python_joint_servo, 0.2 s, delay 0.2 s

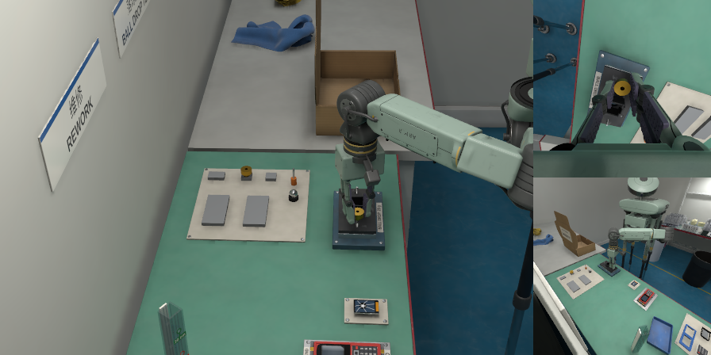R joints -72 111 77 126 65 88 -152, 592 25 80, 0 0 -100, 99 10 0, 24. Torso joints 568. Base. Camera 892 1244 1059, -8 -81 -58, -99 13 -4
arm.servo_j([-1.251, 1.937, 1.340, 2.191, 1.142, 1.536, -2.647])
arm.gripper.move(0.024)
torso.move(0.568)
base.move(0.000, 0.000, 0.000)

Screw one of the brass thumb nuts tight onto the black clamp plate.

arm.servo_j([-1.249, 1.934, 1.348, 2.198, 1.149, 1.528, -2.651])
arm.gripper.move(0.019)
